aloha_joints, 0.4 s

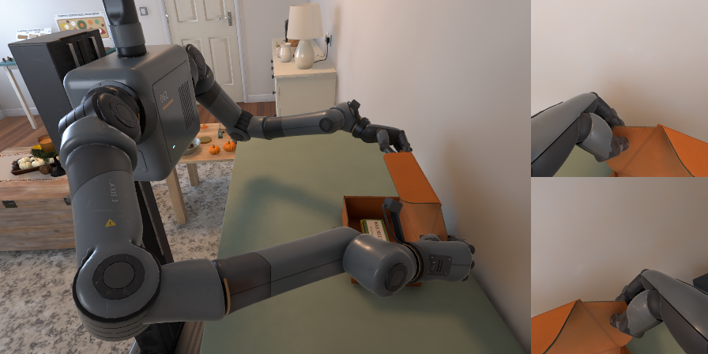R joints 31 64 -46 98 56 -11 85, 685 -204 956, 26 85 -46, 95 -30 -1, 0, tips 17 37 123, 24 52 124, 6 55 124, -14 58 121. L joints 19 28 -20 100 38 -37 68, 684 112 961, 29 -84 -45, -95 -31 -1, 0, tips 17 -37 123, 24 -52 124, 6 -54 124, -13 -57 121. Torso joints 650. Base. Camera 427 -690 1406, -13 84 -53, 99 11 -6
[0.329, 0.486, -0.341, 1.750, 0.658, -0.654, 1.195, 0.00, 0.017, -0.037, 0.123, 0.024, -0.052, 0.124, 0.006, -0.054, 0.124, -0.013, -0.057, 0.121, 0.537, 1.122, -0.806, 1.713, 0.976, -0.200, 1.491, 0.00, 0.017, 0.037, 0.123, 0.024, 0.052, 0.124, 0.006, 0.055, 0.124, -0.014, 0.058, 0.121, 0.650, 0.000, 0.000, 0.000]

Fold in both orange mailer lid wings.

[0.285, 0.415, -0.322, 1.787, 0.492, -0.682, 1.281, 0.00, 0.018, -0.045, 0.121, 0.024, -0.049, 0.122, 0.006, -0.052, 0.123, -0.013, -0.055, 0.120, 0.402, 1.024, -0.643, 1.756, 0.754, -0.305, 1.601, 0.00, 0.018, 0.045, 0.120, 0.024, 0.048, 0.123, 0.006, 0.050, 0.122, -0.014, 0.056, 0.120, 0.649, 0.000, 0.000, -0.001]
